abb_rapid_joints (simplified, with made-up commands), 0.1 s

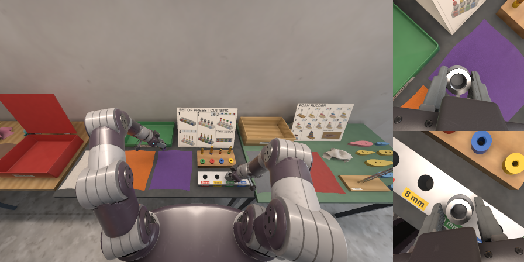R joints 18 -6 87 86 85 21 -145, 352 -203 71, 28 28 -92, 70 -71 0, 50. L joints 16 30 32 84 50 36 -116, 520 220 161, 26 -39 -88, -84 -54 -1, 35. Torso joints 780. Base. Head 0 48. Camera 22 0 834, 67 0 -74, 0 -100 0
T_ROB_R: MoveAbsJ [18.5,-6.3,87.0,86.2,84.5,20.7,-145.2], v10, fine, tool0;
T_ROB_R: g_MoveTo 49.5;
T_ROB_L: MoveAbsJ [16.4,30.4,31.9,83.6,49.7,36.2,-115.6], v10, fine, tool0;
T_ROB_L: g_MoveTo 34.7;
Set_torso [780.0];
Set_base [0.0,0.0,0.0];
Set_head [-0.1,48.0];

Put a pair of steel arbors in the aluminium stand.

T_ROB_R: MoveAbsJ [20.0,-9.0,82.1,92.9,80.7,21.2,-142.8], v300, fine, tool0;
T_ROB_L: MoveAbsJ [15.5,29.0,32.7,84.9,50.6,35.6,-116.2], v60, fine, tool0;
T_ROB_L: g_MoveTo 24.7;
Set_base [-0.2,0.0,0.0];
